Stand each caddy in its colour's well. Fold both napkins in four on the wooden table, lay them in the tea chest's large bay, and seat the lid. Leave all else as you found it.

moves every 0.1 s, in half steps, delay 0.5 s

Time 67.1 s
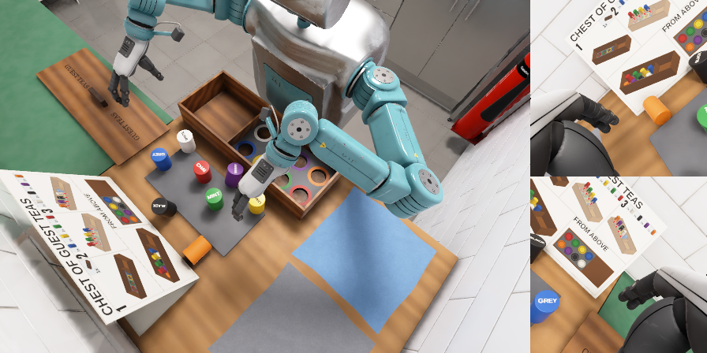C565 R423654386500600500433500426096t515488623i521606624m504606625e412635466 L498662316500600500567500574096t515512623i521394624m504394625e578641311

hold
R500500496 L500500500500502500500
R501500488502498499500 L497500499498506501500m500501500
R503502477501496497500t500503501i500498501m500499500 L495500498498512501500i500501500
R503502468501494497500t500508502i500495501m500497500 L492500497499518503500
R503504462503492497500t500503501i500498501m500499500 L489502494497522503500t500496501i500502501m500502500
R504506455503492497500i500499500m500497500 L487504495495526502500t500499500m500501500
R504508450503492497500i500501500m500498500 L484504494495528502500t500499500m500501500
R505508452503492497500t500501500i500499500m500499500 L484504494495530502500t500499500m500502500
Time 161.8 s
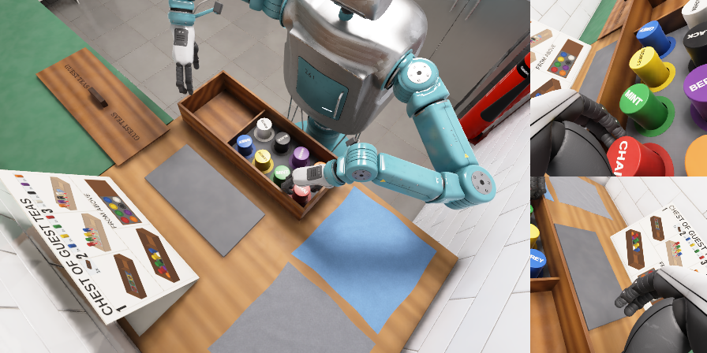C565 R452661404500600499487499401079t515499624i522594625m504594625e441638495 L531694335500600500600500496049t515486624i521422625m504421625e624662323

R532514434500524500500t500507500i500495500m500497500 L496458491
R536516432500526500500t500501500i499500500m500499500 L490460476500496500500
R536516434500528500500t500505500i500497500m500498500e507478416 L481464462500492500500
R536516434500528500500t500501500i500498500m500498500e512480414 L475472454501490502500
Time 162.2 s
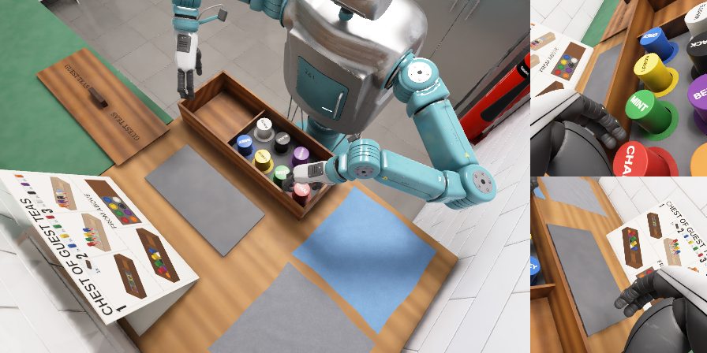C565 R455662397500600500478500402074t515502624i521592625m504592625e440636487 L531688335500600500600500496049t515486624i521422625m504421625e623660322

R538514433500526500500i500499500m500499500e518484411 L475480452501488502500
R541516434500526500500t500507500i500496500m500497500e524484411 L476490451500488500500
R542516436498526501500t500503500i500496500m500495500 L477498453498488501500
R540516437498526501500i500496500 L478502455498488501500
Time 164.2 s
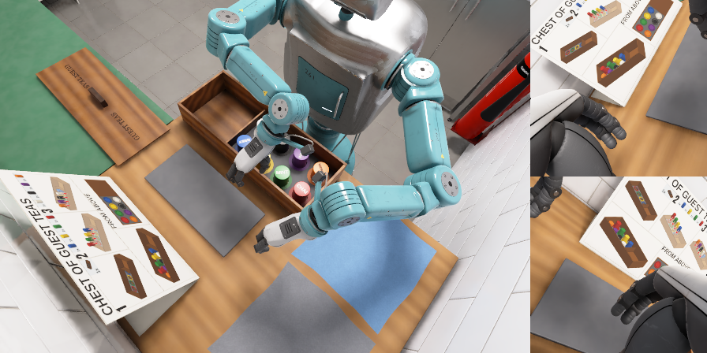C565 R496677335500600500414500450051t515514624i521580625m504580625e479631411 L512677293500600501594500533050t515486624i521421625m504421625e599655319

B503499508
B508498521
B514497536
B519495549
B523494559
B526494565
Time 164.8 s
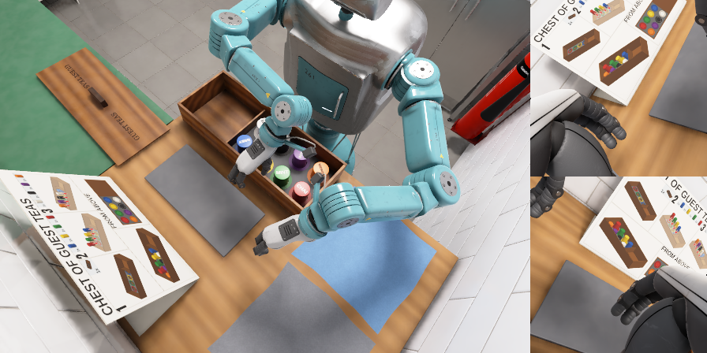C565 R496677335500600500413500450051t515514624i521580625m504580625e479631409 L512677292500600500594500534050t515486624i521421625m504421625e599655319

B527494569
B527495569
B526495566
B523495559
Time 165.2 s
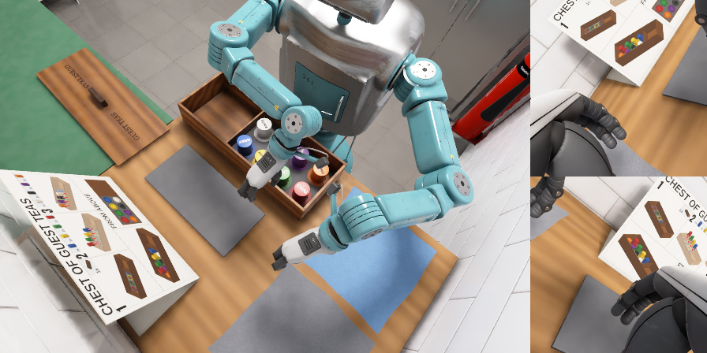C565 R506677322500600500420500440051t515514624i521580625m504580625e480631391 L527677282500600500589500546050t515486624i521421625m504421625e612655319

R500500500 B519495550
B514496538
B509498524
hold
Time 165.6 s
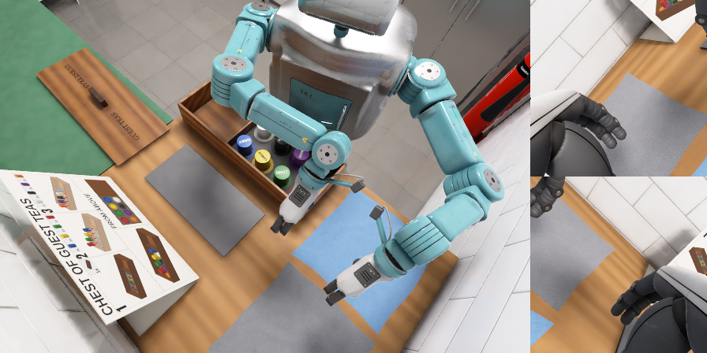C565 R527677302500600500435500424051t515514624i521580625m504580625e487631364 L555677267500600500577500563050t515486624i521421625m504421625e631655322

hold
hold
hold
hold
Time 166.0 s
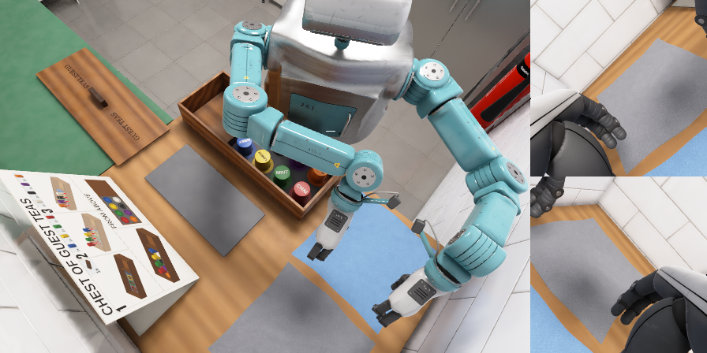C565 R542677291500600500446500416051t515514624i521580625m504580625e493631350 L576677261499600500568500574050t515486624i521421625m504421625e641655325

hold
hold
R498514501500502500500 L500514500
R498530501498506501500 L499532498
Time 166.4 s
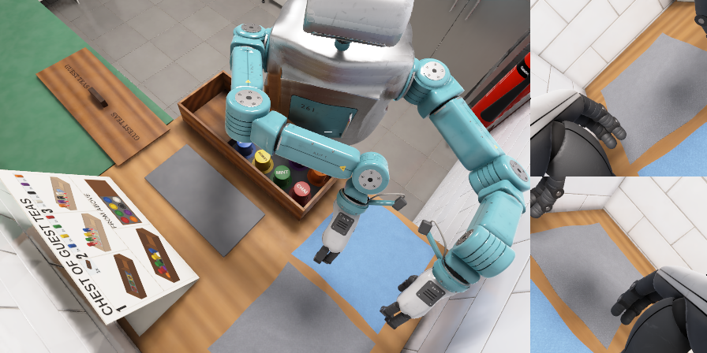C565 R543677291500600500447500415051t515514624i521580625m504580625e493631350 L577677261500600500567500574050t515486624i521421625m504421625e641655325

R497550503499508503500 L498550496498500501500
R495562504499510503500 L498562496
R495568502498510501500e500550491 L501568497
R496568502498508501500e501552493 L500568496498500501500
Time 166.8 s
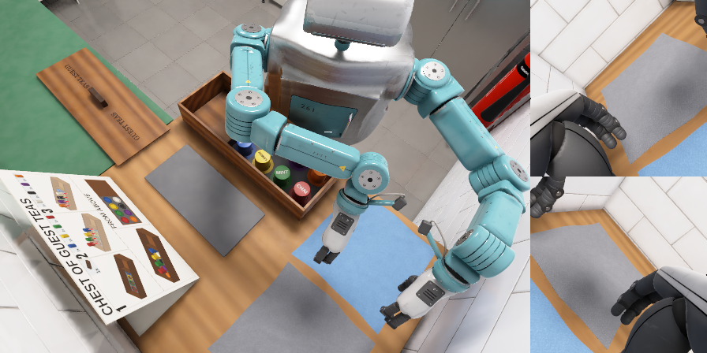C565 R543678291500600500446500416051t515514624i521580625m504580625e493631350 L577678261500600500567500574050t515486624i521421625m504421625e641656325

R496570502500506500500e500552496 L498568496
R497566503e499556498 L499564498
R496552502500502500500e499546498 L500552500
R498534501 L500536500
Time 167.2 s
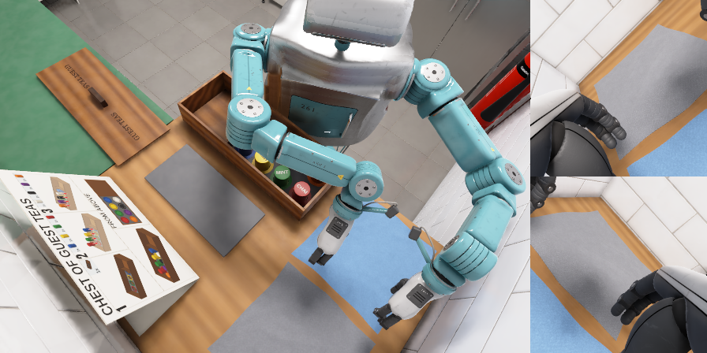C565 R542690292499600499441498419051t515514624i521580625m504580625e493639348 L576691260499600499567501574050t515486624i521421625m504421625e643662327

R500516500 L502518499
hold
R500500500
hold
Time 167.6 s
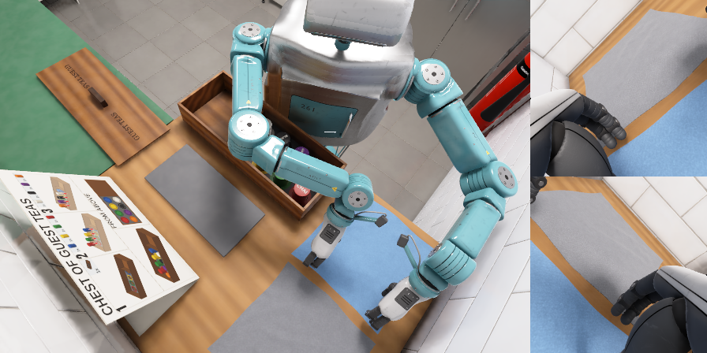C565 R541704292499600499438498421051t515514624i521580625m504580625e493650348 L576704260499600499567502574050t515486624i521421625m504421625e643667329

hold
R500502500 L500502500
R500504500 L498506501
R500508500 L498508501
R500508500 L500508500
R500506500 L500508500
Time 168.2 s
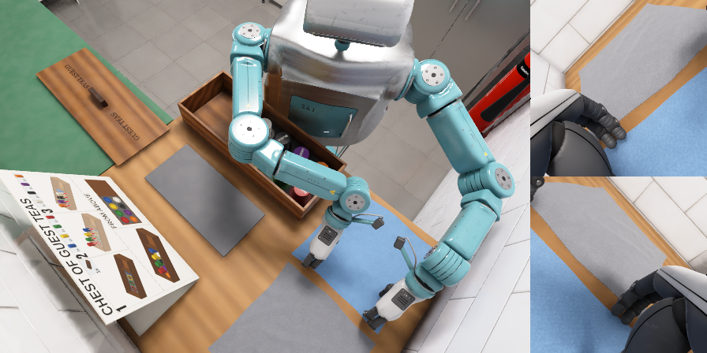C565 R541706292499600499438498421051t515514624i521580625m504580625e493651348 L576706260499600499567502574050t515486624i521421625m504421625e643668329

R500506500 L500508500
R500506500 L500506500
R500508500 L500506500
L500510500
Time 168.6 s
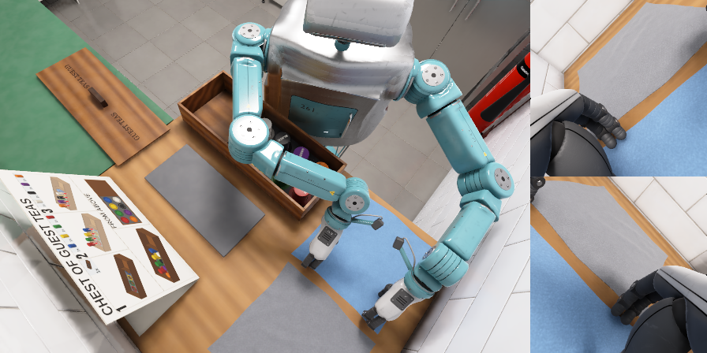C565 R541707292499600499438498421051t515514624i521580625m504580625e493652348 L576707260499600498567502574050t515486624i521421625m504421625e643669329

hold
hold
L499510498502500499500
R500508500504500498500 L499510498504500498500
L502510499503500497500
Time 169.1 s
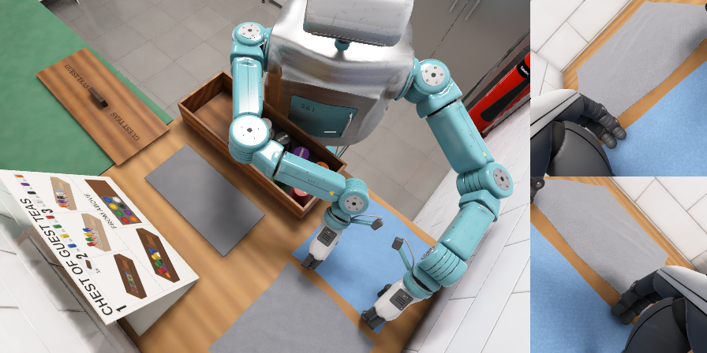C565 R541708292499600499438498421050t515514624i521580625m504580625e493652348 L576708260499600498567502574050t515486624i521421625m504421625e643669329

R499510498505500496500 L502510499505500496500
R500508500
hold
R500508500 Li500499501
Lm500499501
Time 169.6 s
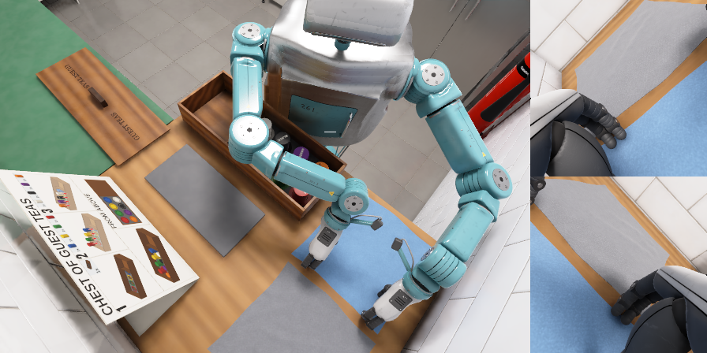C565 R541708292500600500438500421050t515514624i521580625m504580625e493653348 L576708260500600500567500574050t515486624i521421625m504421625e642669328

Rm500500501
Lm499499501
hold
hold
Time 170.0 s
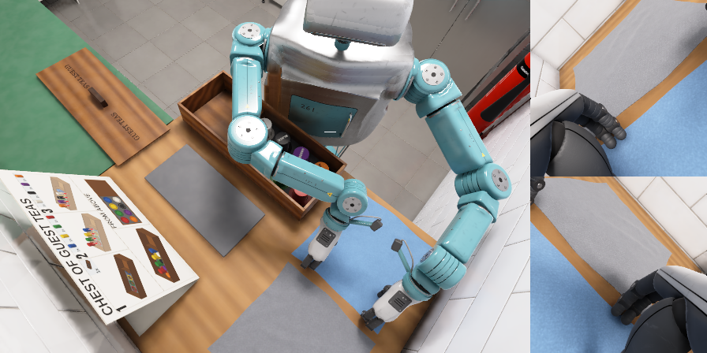C565 R541708292501600500438501421051t515514624i521580625m504579625e492653348 L576708260501600501567499574049t515486624i521421625m504421625e641669328

Rm499501501 Lm500498501
R500508500501500502500 L502510499500500500500
Rt500503500i500498500m500499500 Lt500497500i500502500m500501500
Rt500512498i500492499m500496499 Lt500492499i500506499m500503499
Rt500504500i500497500m500499500 Lt500497500i500503500m500501500
R501506502t501512498i500491499m500495499 Lt500493499i500506499m500503499
Rt501518496i500487498m500492499 Lt501487498i500510498m500505499
R501508502t501516497 L503510501t501485497i500511498m500506499
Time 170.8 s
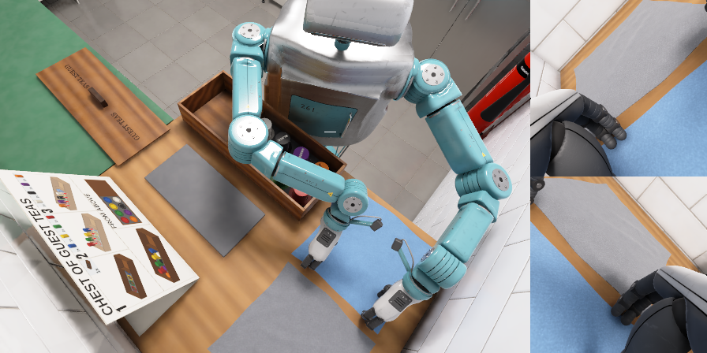C565 R541708292500600500438500421050t515514624i521579625m504579625e493653348 L576708260500600500568500574049t515485624i521422626m504421625e642669328

Rt499492502i500504501m500500501 Lt502479495i499515497m500509499
Ri500510502m500504502 Lt501489498i500509499m500506500
R500500500500500500500i500512502m500506502 L500500500500500500500t500495500
R499502498t500491501i500510502m500505502 L499500498t499499500i500503500m500504500
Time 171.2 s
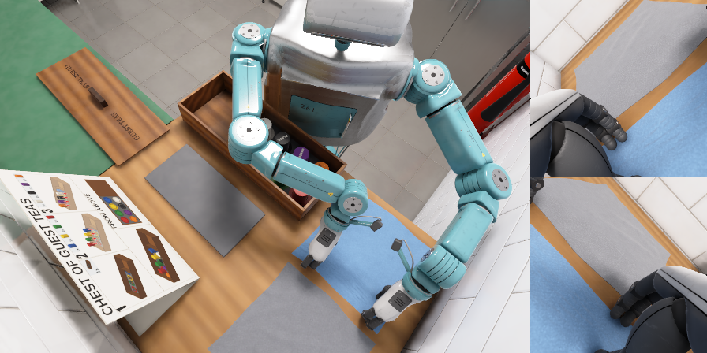C565 R541708292500600500438500421029t516528623i521570624m504574624e493653348 L576708260500600500567500574036t516477623i521428625m504425624e642669328

Rm500504501 Lt499498500i500503500m500504500
Rt500498500 Lt500497499i500504500m500504500
Lt500497500i500504500m500504500
Rt500501500i500501500 Lt500499500i500502500
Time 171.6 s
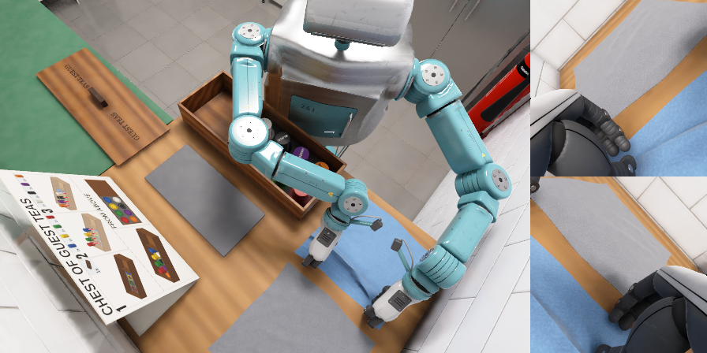C565 R541708292500600500439500421035t515523624i521572625m504573625e493653348 L576709260500600500568500574008t517460620i521440623m504434623e642669328

Lt499502502i500499501m500501501
Ri501500499m500500501 Lt499504502i500498501
Ri501499499m500499500 Lt499505502i500497501
Lt500504502i500498501m500500501
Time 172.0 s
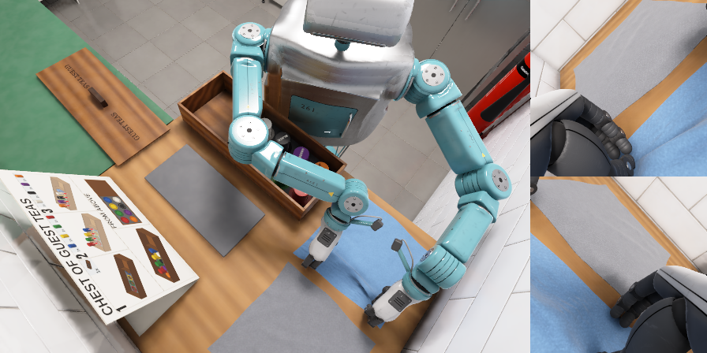C565 R541708292500600500438500421043t515519624i521577626m504576626e493653348 L576709260500600500568500574002t516458620i521444623m504438623e642669328

Ri500498500 Lt500504501i500498501
Lt500503501i500498501
Rt500501500m500498500 Li500499501
R500506500t500504500i499498500 L500504500t500495499i500503500m500502500
Rt501519496i499489498m500493498 L500506500t501488496i500508498m500504499
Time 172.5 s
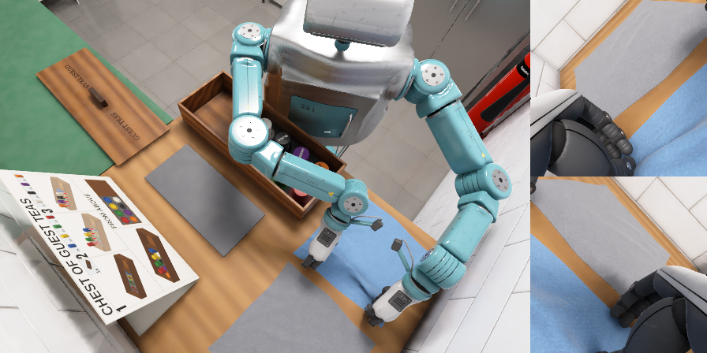C565 R541708292500600500438500421041t515520624i522576625m504575625e493653348 L576708260500600500568500574007t516463623i521443624m504440624e642669328

R501508502t503532490i499480495m500489497 L500508500t502484494i500510496m500506498
Rt503530490i499480495m500489497 Lt501490497i500506498
Rt501513496i500490498m500493499 L502508499t499510503i500492502m500496502
R500504500t499497502i500499501m500498501 Li500491503
R500502500t499497502m500499501 L500500500500500500500t500509503i500490503
Rt499499502i500497500m500498501 Lt500506502i500491503
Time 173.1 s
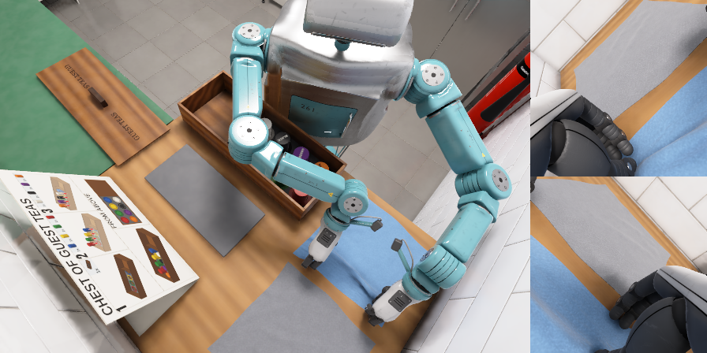C565 R541708292500600500438500421024t516530623i521569624m504570624e493653348 L576709260500600500568500574000t516457621i521447624m504443624e642669328

Rt500502500m500497500 L499504498i500492502m500498501
R500502500i500496499m500497500 Lt500503501
Rt500504499i500495499m500497500 Lm499500500
Rt500501501i500497500 Lt500501500m500501500
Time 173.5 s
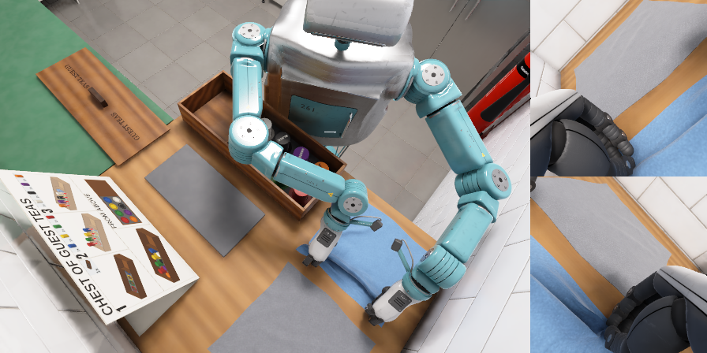C565 R541708292500600500438500421000t517545619i521559623m504562623e493653348 L576708260500600500567500574005t515463623i521444624m504442624e642669328

Rt499498502i500500501m500500501 Li500497501
Rt499496502 Lt499500500
Ri500501501 Li500498500
Rt500496501m500500501
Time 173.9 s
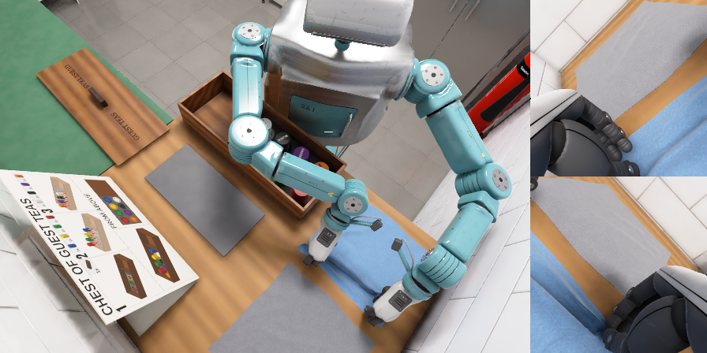C565 R541708292500600500438500421000t516544621i521557623m504558623e493653348 L576708259500600499568501574013t515467625i521439626m504440626e642669328

Rt500497501i500502501
Rt500497501
Li500499501
Rt500502499i500499500m500499500 Lm500499500
Rt501515495i500492497m500495498 Li501500500
Rt503527487i499484493m500491496
Rt504531483i499480490m500490495 Lt500499500i501500500
Rm501491496
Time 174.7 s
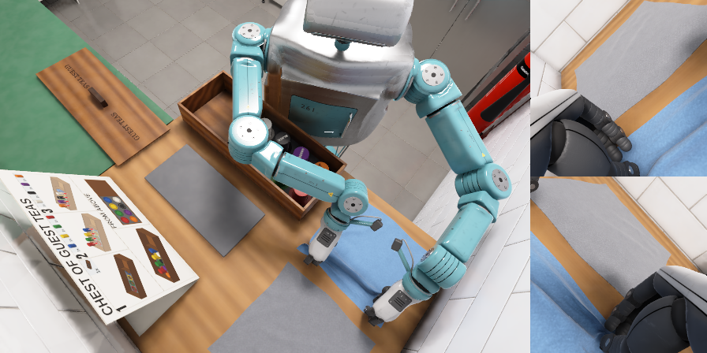C565 R541708292500600500438500421004t516538623i521557624m504558625e493653348 L576708259500600500568501574012t515467625i521438626m504441626e642669328

Rt505530483i500479490 Li500501500
Rm501491496
Rt505530483i499478490 Li499501500
Ri500478489
Ri500477489m500491495 L500504500t500501499
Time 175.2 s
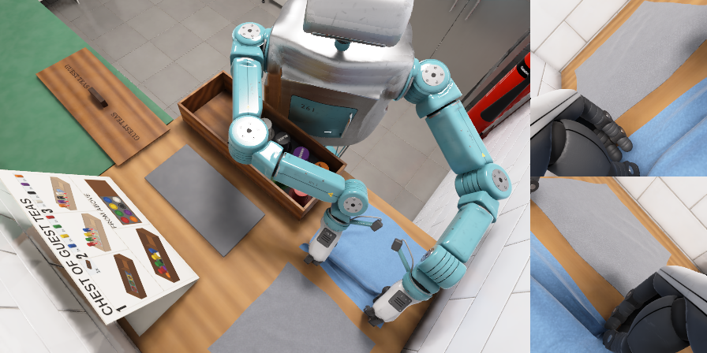C565 R541708292500600500438500421000t515544622i520555624m504553623e493653348 L576708259500600500567501574012t515466625i522439626m504440626e642669328

Rt505531482i498478489m500490495 L503496501
L503488503t500503500i500497500m500498500
L503484503
L503486501502500499500t500504501i500496500m500497500
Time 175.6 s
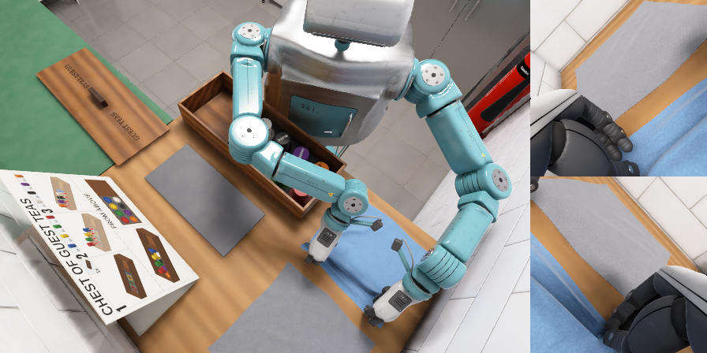C565 R541708292500600500438500421000t516544622i521555624m505553624e493653348 L576708259500600500567501574011t515466625i521440626m504440626e642669328

L503490501t500505500i500495500m500495500
L501496502t500503500i500498500m500497500
L503498501t500507500i500494500m500493500
L503500501t500502500i500498500m500498500
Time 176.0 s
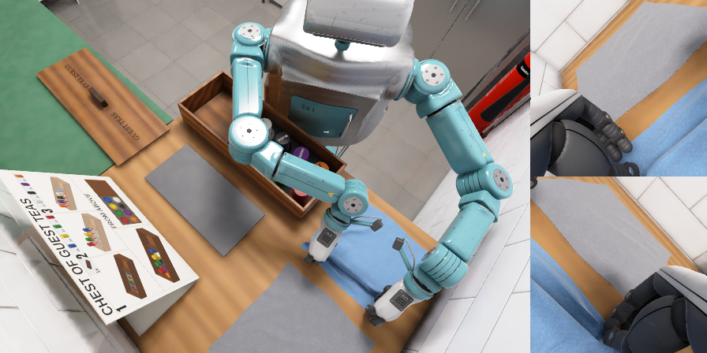C565 R541708292500600500438500421000t515544622i521555624m503552623e493653348 L576706260500600500567500574014t515468624i521438626m504438626e642668328

L503500501t500507500i500493500m500494500
L503500501t500502500i500498500m500499500
L503500501t500507500i500494500m500494500
L503500501t500502500i500499500m500498500
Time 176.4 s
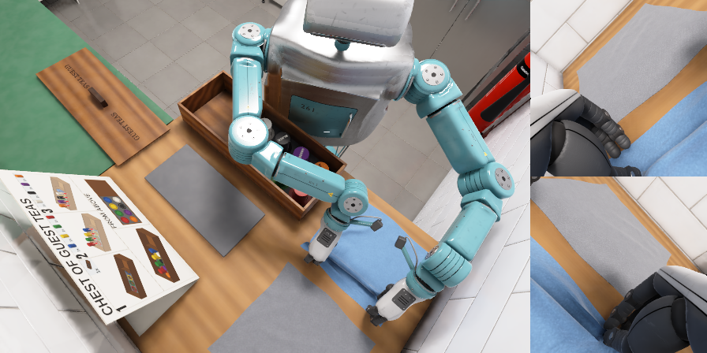C565 R541708292500600500438500421000t515544622i521555624m503552623e493653348 L577705260500600501567499574024t515472624i521434626m504434626e643668328

L503500501t500507500i500494500m500493500
L503502501t500507500i500493500m500493500
L503508501
L503514501
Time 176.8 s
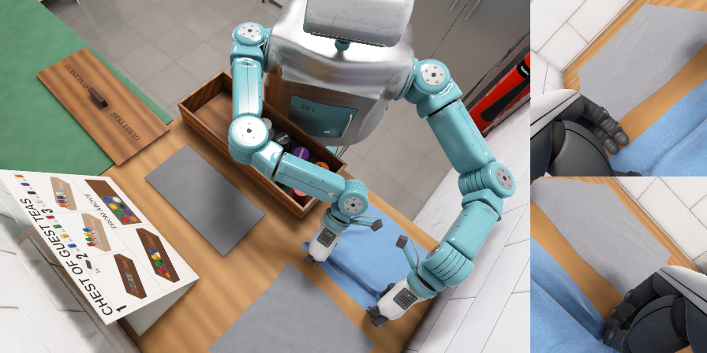C565 R541708292500600500438500421000t515544622i521555624m503552623e493653348 L577705261500600501567499574034t515478624i521429626m504429626e643668329

L503516501
L503516501
L502512499
hold
